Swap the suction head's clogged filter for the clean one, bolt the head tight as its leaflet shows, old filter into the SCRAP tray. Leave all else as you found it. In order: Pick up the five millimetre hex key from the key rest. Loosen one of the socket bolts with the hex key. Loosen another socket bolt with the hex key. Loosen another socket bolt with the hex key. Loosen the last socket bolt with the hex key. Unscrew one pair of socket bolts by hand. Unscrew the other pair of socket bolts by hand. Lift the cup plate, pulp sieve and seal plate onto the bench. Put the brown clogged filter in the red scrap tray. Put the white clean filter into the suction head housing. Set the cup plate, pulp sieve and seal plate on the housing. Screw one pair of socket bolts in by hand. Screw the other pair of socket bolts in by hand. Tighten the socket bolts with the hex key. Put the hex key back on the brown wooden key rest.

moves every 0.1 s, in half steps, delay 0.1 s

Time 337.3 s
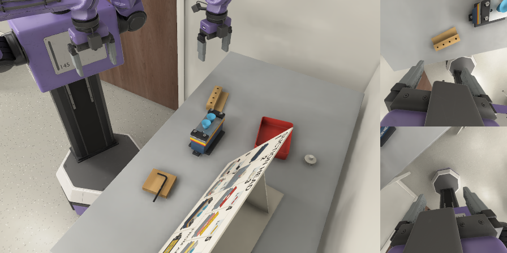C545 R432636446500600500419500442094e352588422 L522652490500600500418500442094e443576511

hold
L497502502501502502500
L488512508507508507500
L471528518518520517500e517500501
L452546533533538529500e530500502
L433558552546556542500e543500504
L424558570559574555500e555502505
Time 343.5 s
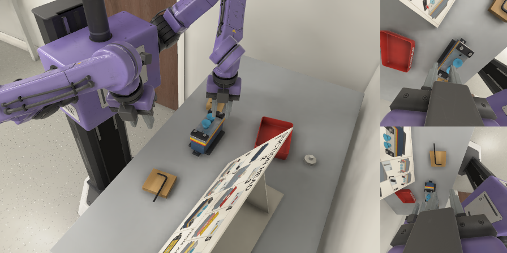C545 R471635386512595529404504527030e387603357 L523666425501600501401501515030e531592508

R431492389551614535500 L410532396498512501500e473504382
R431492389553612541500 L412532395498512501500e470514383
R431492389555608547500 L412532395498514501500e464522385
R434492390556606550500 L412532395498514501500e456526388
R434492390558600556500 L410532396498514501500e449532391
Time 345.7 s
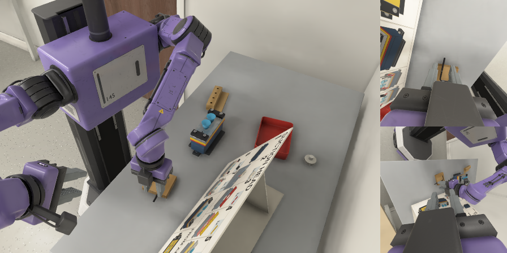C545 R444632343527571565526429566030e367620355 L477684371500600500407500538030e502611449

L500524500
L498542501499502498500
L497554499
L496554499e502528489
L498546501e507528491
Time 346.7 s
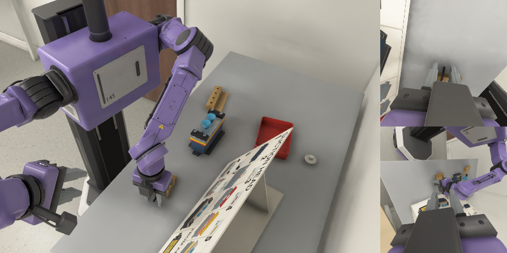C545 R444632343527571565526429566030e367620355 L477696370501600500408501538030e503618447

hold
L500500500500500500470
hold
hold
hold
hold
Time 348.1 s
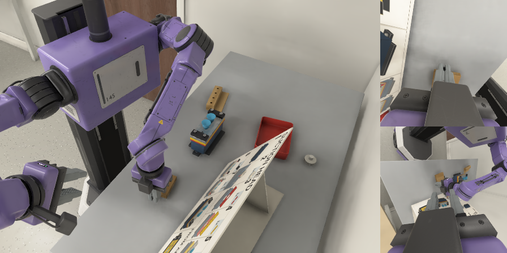C545 R444632343527571566526429566030e367620355 L477691371501600499408501539004e503616447

L526418561475552507500e599442588
R504500505 L536422585464572506500e630452622
R514500514 L541426598456584503500e636470645
R533504535 L542428606453590498500e632496659
R556508557 L542428608451590492500e620520667
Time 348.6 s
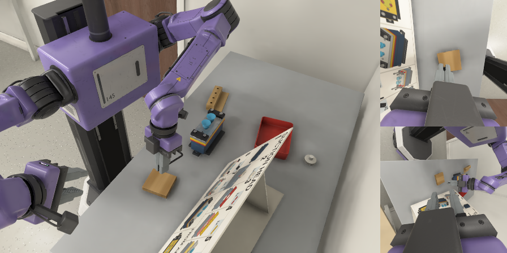C545 R445632344527571566526429566030e367620355 L483674385493597478433511573004e523605466

R580512578 L542428608449588486500e606540675
R594514592501500502500 L544428607445586481500e587558679
R601516600 L544430607443584476500e565572685
R602516602 L544430606441580472500e542580687
R602516602 L538434595443570469500e520582671
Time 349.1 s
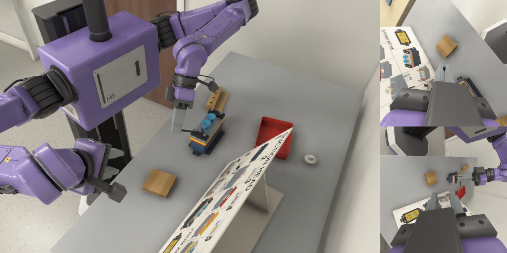C545 R463635360526571566527430566030e372618354 L492659407481584450489549586004e544612503

R602516602 L527442577449560469500
R604518601 L505460538464542477500
R604516601 L486478503478524486500
R603518599 L476490479
R602518598 L476496474
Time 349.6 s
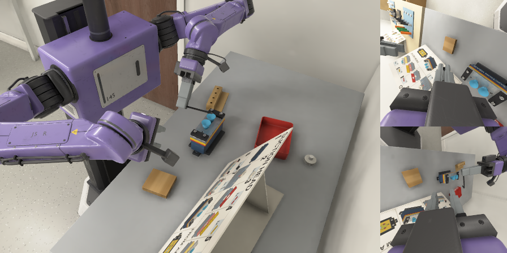C545 R484638382525571566527430566030e385612353 L494650418474571435526570566004e546624528

R601516600 L486498484
R598514599
R582512583
R562510561
R535506534
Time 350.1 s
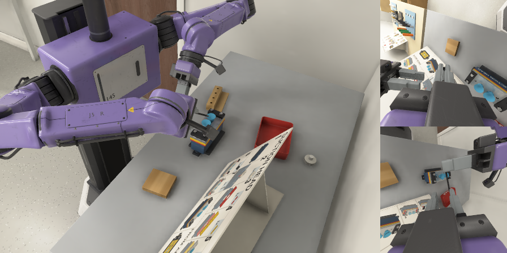C545 R502641400525571566527430566030e405607355 L492649415474571434526571566004e547623524

L497500499
hold
R500500500500500500500
hold
hold
hold
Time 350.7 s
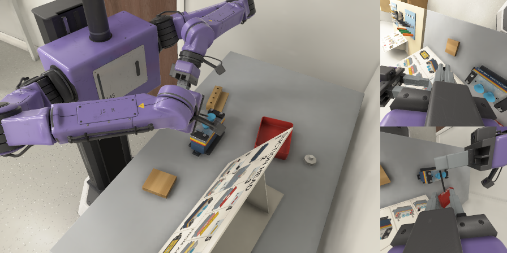C545 R507642404526571566527429566030e409607356 L492649415474571434526571566004e547623524

R503510509
R509520520
R514534533
R518538538499500498500
R514534533
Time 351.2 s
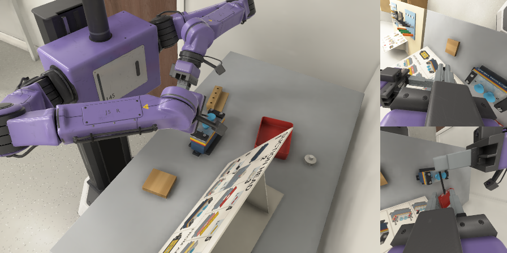C545 R508646407526571566527429566030e411607356 L492649415474571434526571566004e547623524

R510524522
hold
R501504504500500500470
hold
hold
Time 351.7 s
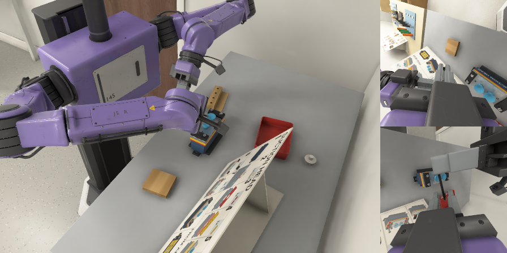C545 R510650411526571566526429566007e414608356 L492649415474571434526571566004e547623524

hold
L500500500500502500525
R500500500
hold
hold
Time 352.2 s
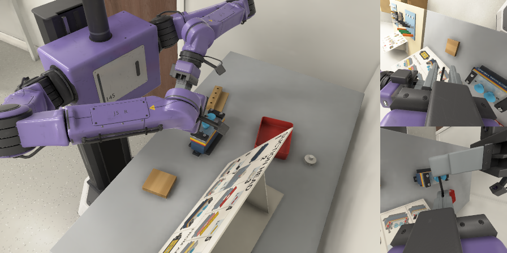C545 R510650411526571566526429566004e414608356 L492649415474571434527571565029e547623524

L499498503
L498488511
L499478528
L508470552506500498500
L523472577511500494500
L546488594518500491500
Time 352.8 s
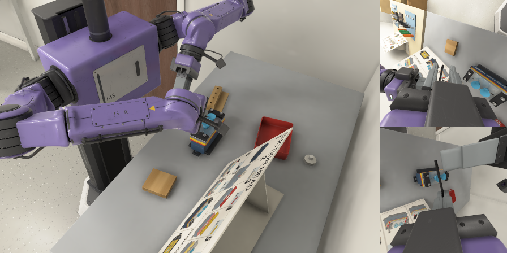C545 R510650411526571566526429566004e414608356 L492646420474572435527570566029e546622527

L567510601524500489485
R501500502497500499500 L583528602530500489500
R502504506493496498500 L592536603534500488500
R504512522482488496500 L594538605536500487500
R508520542468476492500 L594538605536500487500
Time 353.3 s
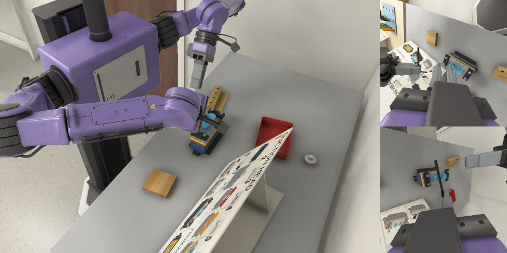C545 R510650411526571565526430567004e414608356 L505648439479582447531557576014e540627545

R514530563452464489500 L594536605535500485500
R516536577443454488500 L595536607535500485500
R518540583437446490500e583440592 L595536607535500485500
R519540584438442492500e587444607 L595536607535500485500
R519542584440440498500 L595536607535500485500
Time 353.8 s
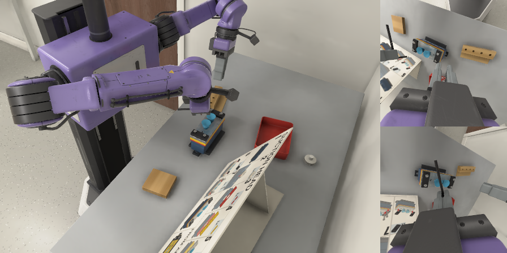C545 R513656423517588545501454589004e426599367 L525655460488594468535535587014e534634556

R519542584441438502500 L595534607535500485500
R520540580445440507500 L594534605536500487500
R520536574452446508500 L588532600534500488500
R513532555465460508500 L573526582528500488500
R508526535479474505500 L554520562520500491500
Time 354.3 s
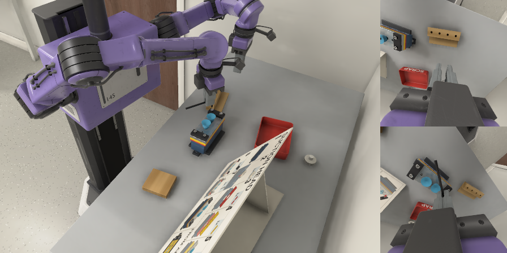C545 R517664440503600509461493592004e444593393 L544662482496599491537510592014e529640562

R503518516 L531510534513500493500
R501510504
R500504500500498500500
hold
hold
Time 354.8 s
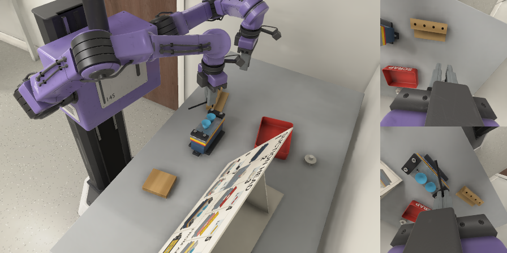C545 R518668445500600500450500587004e449595401 L551665490500600500538500593014e527641564

hold
hold
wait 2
R499504498
R499506498500498500500
R499514498
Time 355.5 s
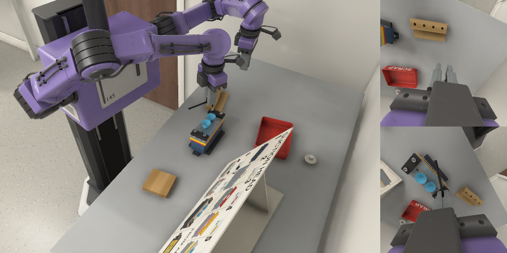C545 R518668445500600500450500587004e449595401 L551665490500600500538500593014e527641564

R500518500 L500500500
R498520501
R498516501
R500514500
R499510498
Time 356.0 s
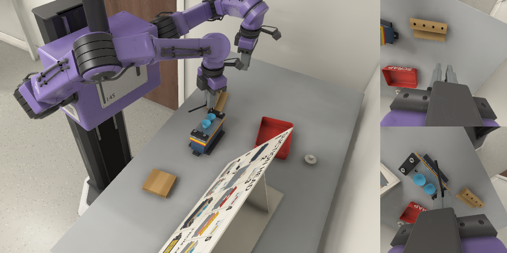C545 R518672445500600500449500586004e450596401 L551665490500600500538500593014e527641564

R499510498
hold
hold
R501504497498476501500 L500500500500484500500
R502502495498450501500 L500500500500464500500
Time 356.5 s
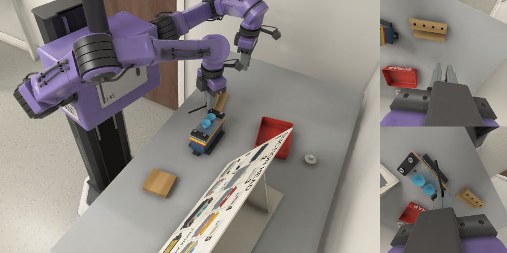C545 R518672445500600500449500586004e450596400 L551665490501600500538500593014e527641564

R506502494498412501500e506510494 L500500500500430500500
R508502493501384502500e507514491 L499500498500402500500
R510502492501364502500e509516490 L499500498500382500500
R513502493501358502500e511520490 L499500498500374500500
R514502497500356500500e512520492 L500500500500372500500
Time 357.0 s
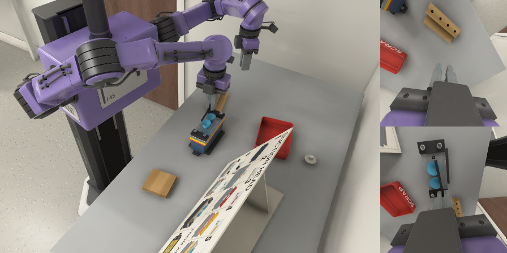C545 R519672444500600500405500533004e451598399 L551665490501600500480500598014e527641564

R513502500500360500500e513520495 L498500501500372500500
R511502502500378500500e510516499 L498500501500372500500
R508500504500404500500e508512499 L500500500500370500500
R505494502500440500500 L500502500500370500500
R502486499500472500500 L500500500500370500500
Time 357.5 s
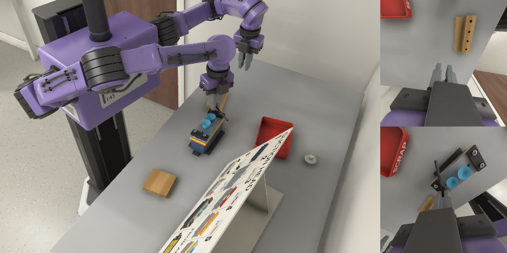C545 R522672444500600500414500448004e453602398 L551665490501600500409500542014e527641564

R501474497500500500500 L497500499500372500500
R501464496500522500500 L497500499500372500500
R502470493500556500500 L497500499500372500500
R505480490500590500500 L500500500500376500500
R506490487500618500500e494488508 L500500500500398500500
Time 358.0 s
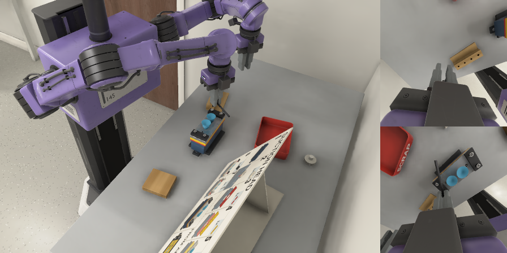C545 R522667444500600500409500458004e453600399 L551665490500600501412501453014e527641564

R508496487499632498500e493486511 L500500500500424500500
R509498488499636498500e495486515 L498500501500456500500
R507500491499638498500
R509498495500634500500
R509500497500624500500 L500500500
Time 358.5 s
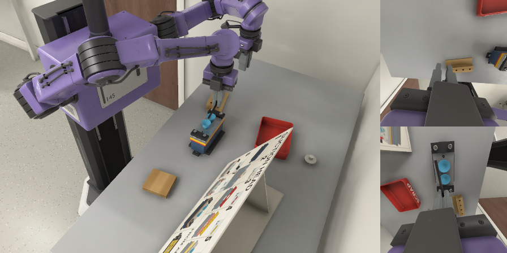C545 R524666441500600500413500549004e452598401 L551665490500600501440501420014e527640564

R508506497500594500500
R506510498499560498500
R502512499499530498500
hold
R500506500
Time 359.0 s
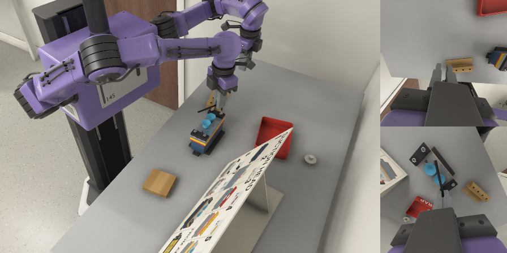C545 R525668441500600500451500587004e452598402 L551665490500600501440501420014e527640564

R500502500
hold
hold
R498500501501498502500
R498502501501496502500
R500510500
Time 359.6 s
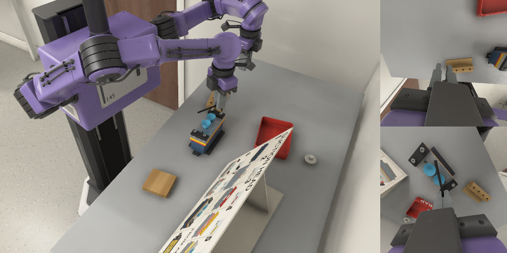C545 R525668441500600500451500587004e452598402 L551665490500600501440501420014e527640564

R500516500
R500518500
R500516500
R500514500
R500510500
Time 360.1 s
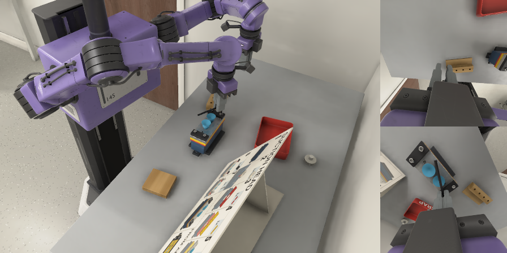C545 R525671441499600500450500587004e453599402 L551665490500600501440501420014e527640564

hold
hold
hold
R499502498502476499500e497498499
R502502495502450499500
R504502494502412499500
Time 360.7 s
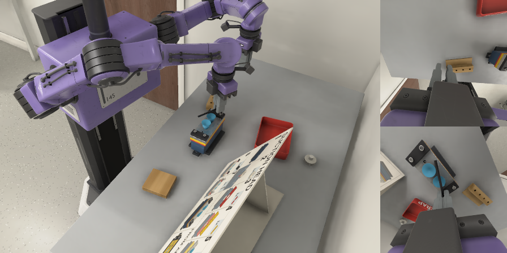C545 R525672441500600500445500584004e453600402 L551665490500600501440501420014e527640564

R508502493500384500500
R511502494500364500500
R511502496500356500500e511518494
R513502500502356499500e510516499
R513502502502360499500
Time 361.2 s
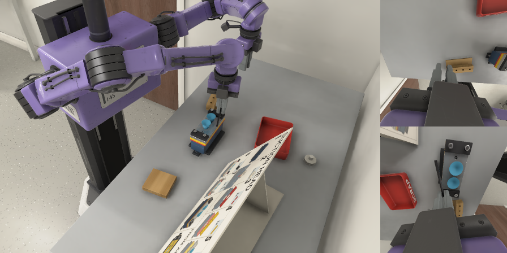C545 R527672440500600500401500513004e455603400 L551665490500600501440501420014e527641564

R510502505500378500500
R508500504500404500500
R503494503500442500500
R501486502
R497474497502498499500
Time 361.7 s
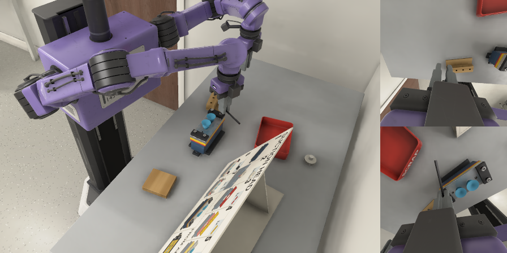C545 R529672440500600500417500444004e456605400 L551665490500600501440500420014e527641564

R490464489502518499500
R479468469500552500500
R466478451500584500500
R454490436499612503500e453464451
R447496428501626502500e445460447
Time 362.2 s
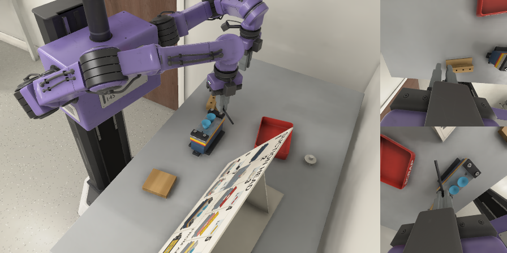C545 R526667435500600500404500471004e453602397 L551665490500600501440500420014e527641564

R442498427499634503500
R444498431498636501500
R448500436498630501500
R452502443500618500500
R466506457500588500500
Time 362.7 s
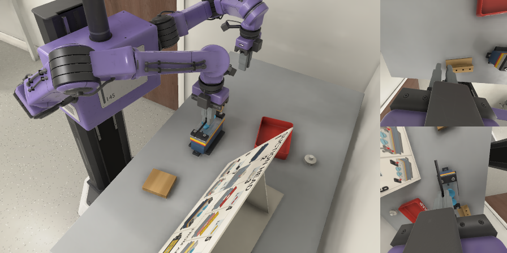C545 R515666422500600500416500554004e441594386 L551665490500600501440500420014e527640564

R478510474501556502500
R490510489499528503500
R497508497
hold
hold
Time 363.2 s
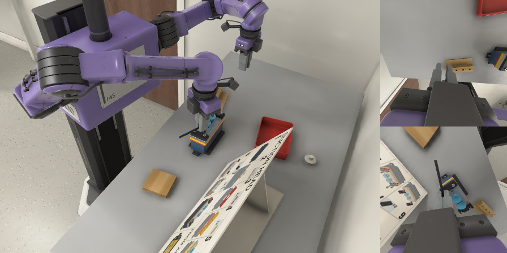C545 R511668416499600500445500584004e436592383 L551665490500600501440500420014e527640564

hold
R499502498501500497500
R499506498501502497500
R499512498
R500516500e501500504
R500518500
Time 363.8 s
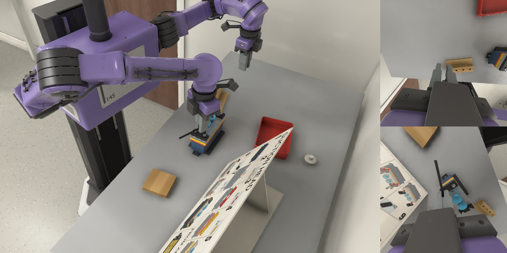C545 R511669416500600501446500584004e436593382 L551665490500600501440501420014e527640564

R498516501
R500514500
R500510500
R500508500
hold
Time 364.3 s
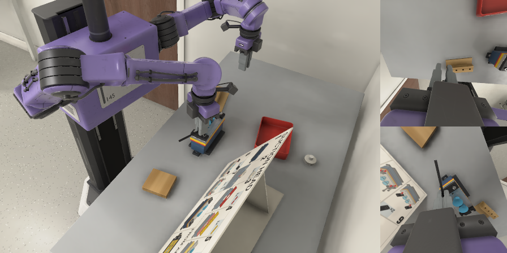C545 R510672416500600500446500584004e437593383 L551665490500600501440501420014e527640564

hold
R501502497500476500500
R505502496500450500500
R506502494500412500500
R511502494500384500500
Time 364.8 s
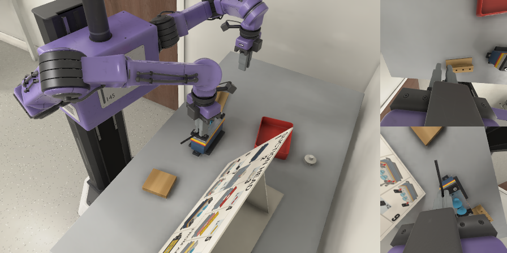C545 R511672415500600500438500578004e437594382 L551665490500600501440501420014e527640564

R513502493499364498500e508518487
R514502497500358500500e511518490
R515502499502356499500e512518492
R513502502500358500500e513518493
R512502504502378499500e511516496
